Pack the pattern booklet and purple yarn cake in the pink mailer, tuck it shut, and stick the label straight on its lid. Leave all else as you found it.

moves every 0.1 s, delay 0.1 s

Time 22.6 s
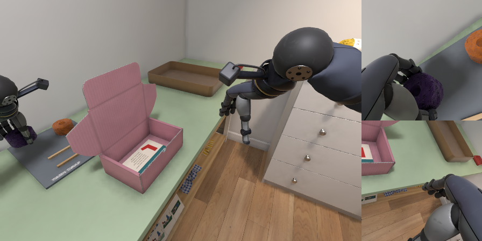C535 R533566337500600500476500597096t515488623i521606624m504606625r487607622l472604602e613548298 L374592355499600501587501451055t515488624i521419626m504418625r487423622l472421609e381534265 E486535

L536493461e491487478
L537494461e493490481
L538496462e495492485
L539497463e497492488
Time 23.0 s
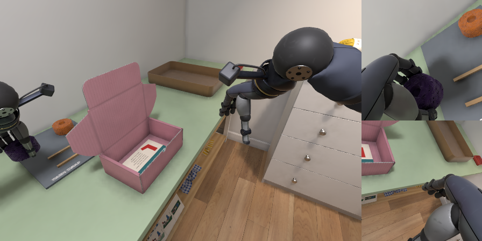C535 R533566337500600500476500597096t515488623i521606624m504606625r487607622l472604602e613548298 L390589338499600501587501451053t515488624i521419625m504419625r488424622l472422609e376528254 E486535

L540497464e500492493
L542497466e503491498
L544498469e507490504
L546498471e512488510
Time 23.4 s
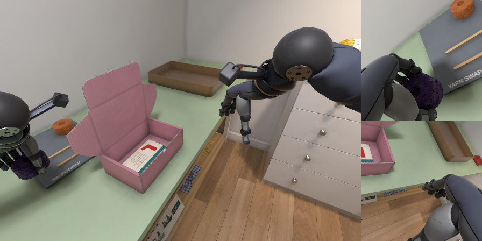C535 R533566337500600500476500597096t515488623i521606624m504606625r487607622l472604602e613548298 L408587323500600501587501451053t515487624i521420625m504419625r488424622l472422609e376525251 E486535

L548498476e517487517
L550498481e523485524
L552498488e530485529
L553498497e536487533
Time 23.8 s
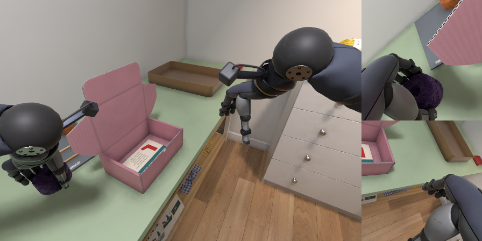C535 R533566337500600500476500597096t515488623i521606624m504606625r487607622l472604602e613548298 L429587313499600501587501451052t515487624i521420625m504419625r488424622l472422609e383519257 E486535

L551498508e540490534
L548497518e542494533
L544497528e541499530
L539497535e539502527
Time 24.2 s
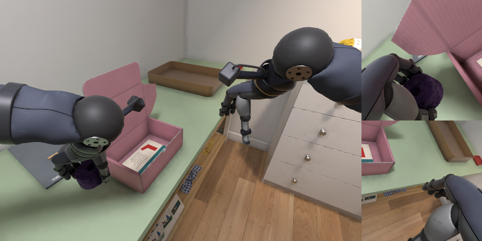C535 R533566337500600500476500597096t515488623i521606624m504606625r487607622l472604602e613548298 L451585317499600500587501451052t515487624i521420625m504419625r488424622l472422609e400514272 E486535

L532498540e536505524
L527498545e534508521
L523499548e533512520
L519500549e532514518
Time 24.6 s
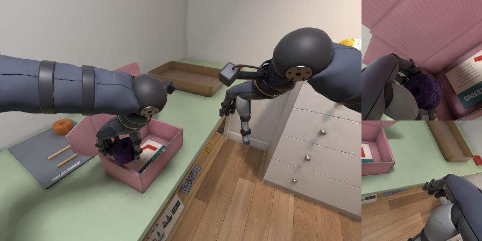C535 R533566337500600500476500597096t515488623i521606624m504606625r487607622l472604602e613548298 L465584336500600500587500451052t515487624i521420625m504419625r488424622l472422609e418516283 E486535

L514501546e530514515
L510503541
L506503530e517517511
L503503519e507517509
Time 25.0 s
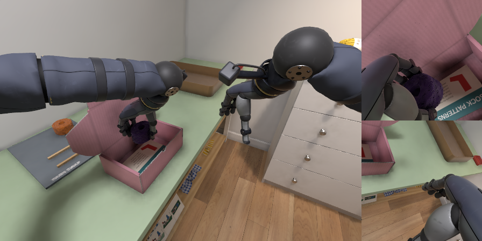C535 R533566337500600500476500597096t515488623i521606624m504606625r487607622l472604602e613548298 L471585353500600499587500451052t515487624i521420625m504419625r488424622l472422609e431523290 E486535

L500502509e501511505
hold
hold
hold
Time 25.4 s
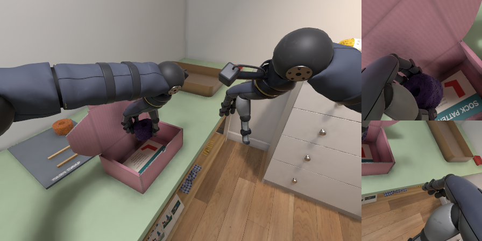C535 R533566337500600500476500597096t515488623i521606624m504606625r487607622l472604602e613548298 L472586358500600500587500451052t515487624i521420625m504419625r488424622l472422609e434528293 E486535

L502503498
L505508496e500508503
L509515493e500516506
L511521493e500522507
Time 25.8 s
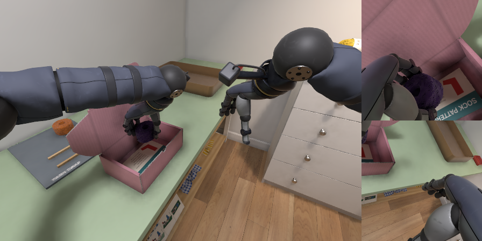C535 R533566337500600500476500597096t515488623i521606624m504606625r487607622l472604602e613548298 L473588357500600500587500451052t515487624i521420625m504419625r488424622l472422609e433529293 E486535

L508527495e498529508
L504532497e496534508
L501532498e496536507
L500529499e497535505
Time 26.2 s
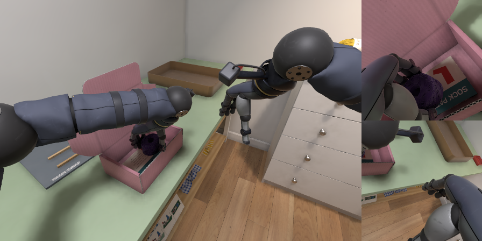C535 R533566337500600500476500597096t515488623i521606624m504606625r487607622l472604602e613548298 L476601355500600500587500451052t515487624i521420625m504419625r488424622l472422609e433541296 E486535

L500522500e498530503
L500516500
L500510499
L501506499t500491499i500504500m500504499l500501500
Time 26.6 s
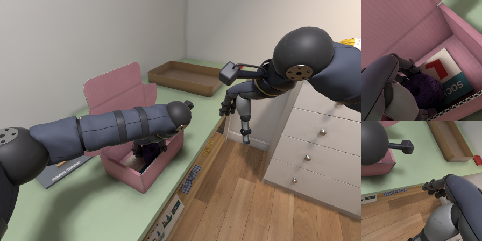C535 R533566337500600500476500597096t515488623i521606624m504606625r487607622l472604602e613548298 L476610355500600500587500451052t515487624i521420625m504419625r488424622l472422609e432553298 E486535

Lt500497500i500502500m500501500l500501500
L500501500t500501500i500499500m500499500r500499500l500499500
Lt500502500i500498500m500498500r500497500l500497500
Lt500503500i500497500m500497500r500496500l500495500
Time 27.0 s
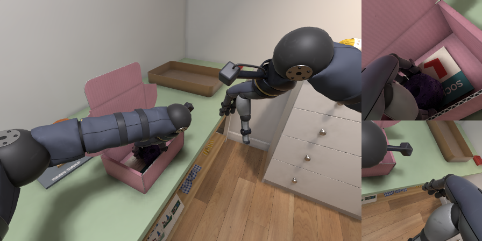C535 R533566337500600500476500597096t515488623i521606624m504606625r487607622l472604602e613548298 L476611355500600500587500451055t515488625i521418625m504418625r487423622l472422609e432554298 E486535

Lt500504500i500496500m500496500r500495500l500496500
Lt500513500i500489500m500489500r500485500l500486498
Lt500518499i500487500m500487500r500483500l500484496
Lt500517498r500486500
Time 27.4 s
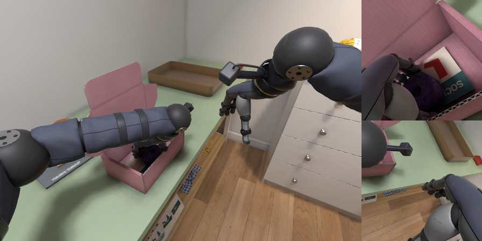C535 R533566337500600500476500597096t515488623i521606624m504606625r487607622l472604602e613548298 L476611355500600500587500451065t515493625i521413626m504413625r487416622l472414609e432554298 E486535

Lt500512498
hold
hold
Lt500501500
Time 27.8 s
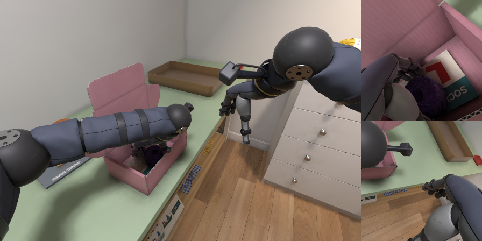C535 R533566337500600500476500597096t515488623i521606624m504606625r487607622l472604602e613548298 L476611355500600500587500451092t515510623i521403625m504403625r487402622l472403606e432554298 E486535

Lt500499500
Lt500498500
Lt500496501
Lt500495501 E497501
E480503
E451508
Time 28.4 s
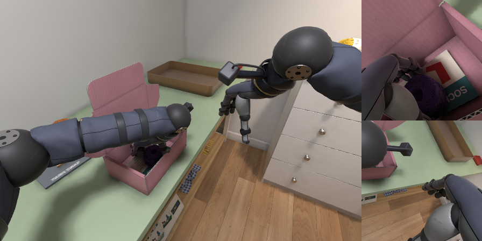C535 R532566338500600500476500597096t515488623i521606624m504606625r487607622l472604602e612548299 L475611355500600500587500451088t515506624i521403625m504403625r487402622l472403606e431554297 E485535

E418514
E388519
E367522
E357524
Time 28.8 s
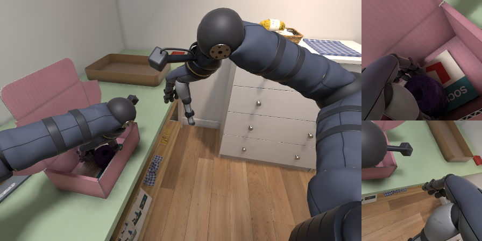C539 R490564343500600500442500582096t515488623i521606624m504606625r487607622l472604602e578546335 L430609338500600500599500486086t515504624i521403625m504403625r487402622l472403606e409553269 E464538

E359523
E373521
E397517
E431512
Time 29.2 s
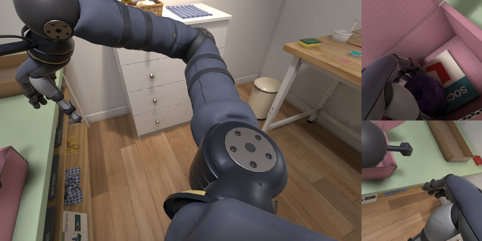C544 R425562318500600500406500535096t515488623i521606624m504606625r487607622l472604602e502544362 L379607280500600500590500544086t515504624i521403625m504403625r487402622l472403606e401550211 E430544

hold
hold
hold
hold
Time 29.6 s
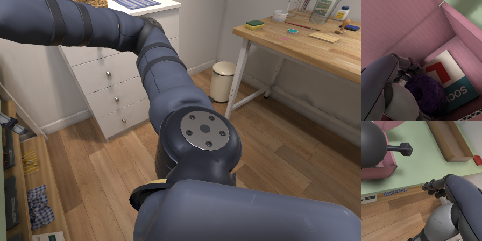C546 R410561304500600500402500518096t515488623i521606624m504606625r487607622l472604602e478543361 L371606259500600500580500560086t515504624i521403625m504403625r487402622l472403606e405550195 E420546

hold
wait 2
L500493500
L500485500
L500475500
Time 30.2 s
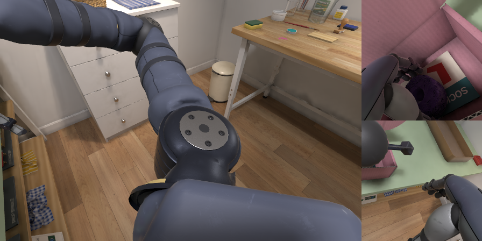C546 R410561303500600500402500518096t515488623i521606624m504606625r487607622l472604602e478543361 L371605258500600500580500560086t515504624i521403625m504403625r487402622l472403606e405549194 E420546

L501466501500501500500
L502462502500503501500
L503462504500505502500e503477500
L504467508499508503500e504478501
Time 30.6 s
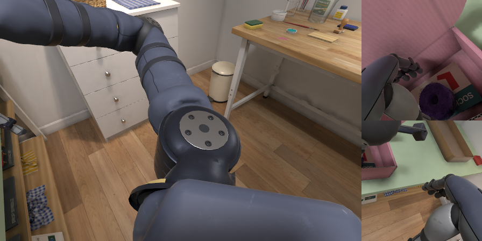C546 R410561303500600500402500518096t515488623i521606624m504606625r487607622l472604602e478543361 L371589259499600500582501557086t515504624i521403625m504403625r487402622l472403606e405542194 E420546

L504472513499512505500e504482501
L503477514500515506500e503485499
L502480512500516507500
L500481510500516507500
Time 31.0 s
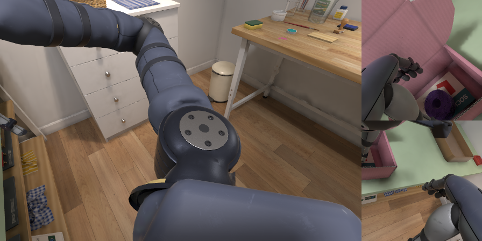C546 R410562303500600500402500518096t515488623i521606624m504606625r487607622l472604602e478543360 L373578264491600500591508540086t515504624i521403625m504403625r487402622l472403606e407534194 E420546

L499482509500516507500
L499483507500516507500
L498482506500516507500
L497482505499516506500
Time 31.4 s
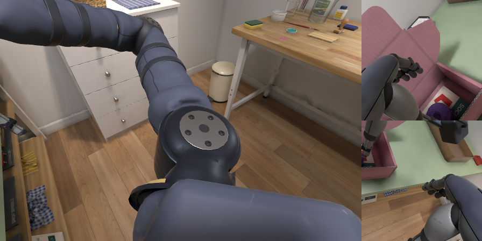C546 R410561303500600500402500518096t515488623i521606624m504606625r487607622l472604602e478543361 L372571268482598503596517520086t515504624i521403625m504403625r487402622l472403606e407529190 E420546

L496482505499516506500
L495482505500516507500e500492485
L495482504500516507500e500492483
L494481503500516507500e500494483
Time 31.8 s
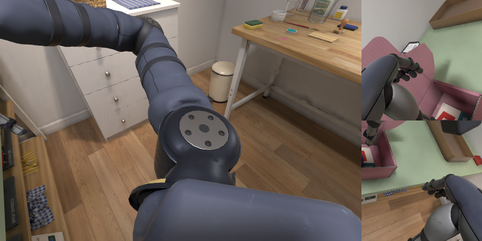C546 R410562303500600500402500518096t515488623i521606624m504606625r487607622l472604602e478543361 L370562271472596508595529492086t515504624i521403625m504403625r487402622l472403606e407526184 E420546

L493479503500515507500e500496483
L491478502500515506500e500497484
L490479503500514505500e500497485
L491483502500510504500
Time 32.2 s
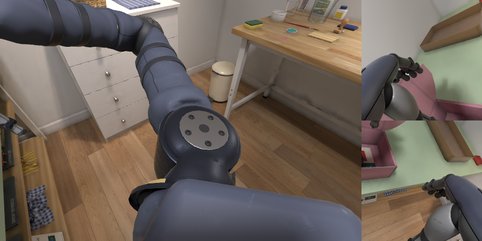C546 R410561303500600500402500518096t515488623i521606624m504606625r487607622l472604602e478543361 L367553272466593514589537473086t515504624i521403625m504403625r487402622l472403606e407524177 E420546

L494487501501507503500
L497493501501504502500
hold
hold
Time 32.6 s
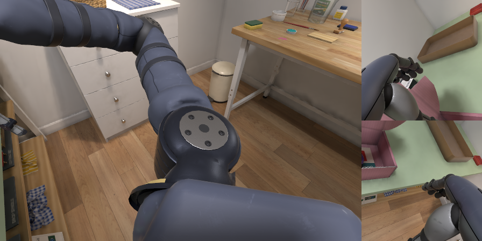C546 R410562303500600500402500518096t515488623i521606624m504606625r487607622l472604602e478543361 L364548273463591519583541463086t515504624i521403625m504403625r487402622l472403606e407523174 E420546

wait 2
L500500499 E507499
E526496
E555493
E587489
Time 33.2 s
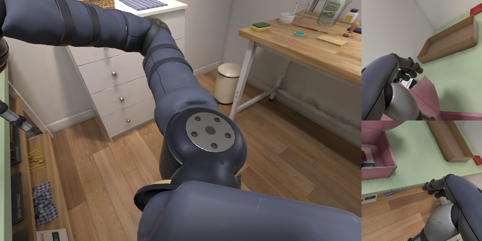C546 R415562309500600500403500524096t515488623i521606624m504606625r487607622l472604602e486544362 L367548281464591521581541458086t515504624i521403625m504403625r487402622l472403606e404524180 E423545

E616486
E637483
E650482
E652482
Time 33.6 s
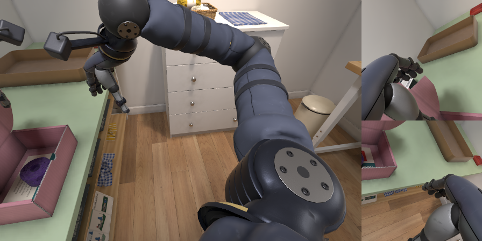C542 R465563339500600500426500568096t515488623i521606624m504606625r487607622l472604602e553545350 L410549338479591536550541424086t515504624i521403625m504403625r487402622l472403606e393525231 E452542

E644483
E625485
E599488
E565492
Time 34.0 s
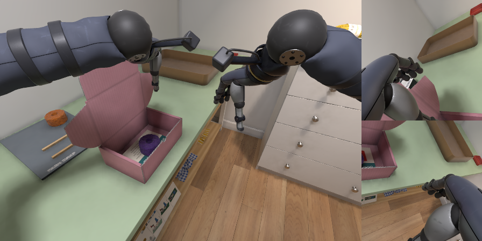C538 R536565337500600500479500598096t515488623i521606624m504606625r487607622l472604602e615547295 L491551368503591541497541409086t515504624i521403625m504403625r487402622l472403606e416527290 E488538

hold
hold
hold
hold
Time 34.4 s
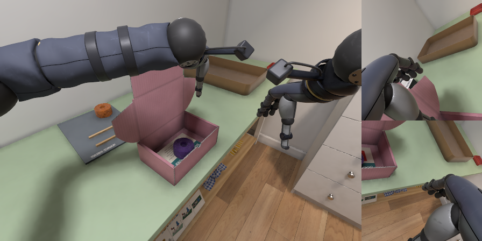C537 R554566329500600500495500600096t515488623i521606624m504606625r487607622l472604602e625547275 L515552367510591540482541411086t515504624i521403625m504403625r487402622l472403606e428528303 E497536

hold
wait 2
B499500498
B497500493
B495500485
